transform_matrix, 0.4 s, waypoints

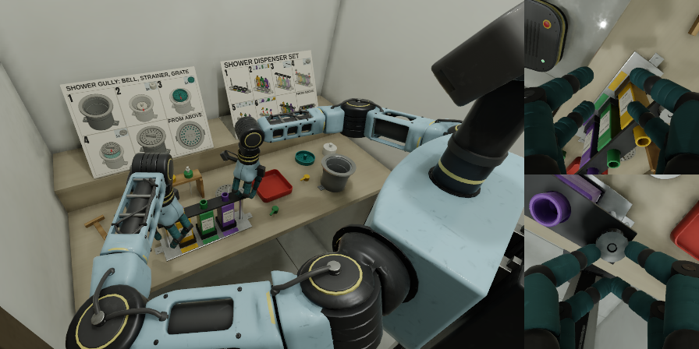R 496 -5 145, 0 0 -100, 32 -95 0, 19, tips 16 -16 131, 19 18 131, -19 4 128, -19 -5 128. L 494 261 170, 0 0 -100, 94 34 0, 31, tips 18 23 131, 19 -24 131, -19 -25 131, -19 24 131. Base. Camera 42 425 778, 51 -55 -66, -70 -71 6
right matrix: 0.948 0.317 -0.001 0.496 0.317 -0.948 0.002 -0.005 -0.001 -0.002 -1.000 0.145; gripper: 0.019; thumb: 0.016 -0.016 0.131; index: 0.019 0.018 0.131; middle: -0.019 0.004 0.128; ring: -0.019 -0.005 0.128
left matrix: -0.339 0.941 0.003 0.494 0.941 0.339 0.002 0.261 0.000 0.004 -1.000 0.170; gripper: 0.031; thumb: 0.018 0.023 0.131; index: 0.019 -0.024 0.131; middle: -0.019 -0.025 0.131; ring: -0.019 0.024 0.131
base: 0.000 0.000 0.000

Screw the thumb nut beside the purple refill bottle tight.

right matrix: 0.901 0.434 0.000 0.500 0.434 -0.901 0.003 -0.007 0.001 -0.002 -1.000 0.145; gripper: 0.004; thumb: 0.018 0.018 0.110; index: 0.019 -0.028 0.097; middle: -0.019 -0.030 0.098; ring: -0.019 0.028 0.100
left matrix: -0.339 0.941 0.003 0.495 0.941 0.339 0.002 0.261 0.001 0.003 -1.000 0.170; thumb: 0.018 0.024 0.131; middle: -0.019 -0.024 0.131
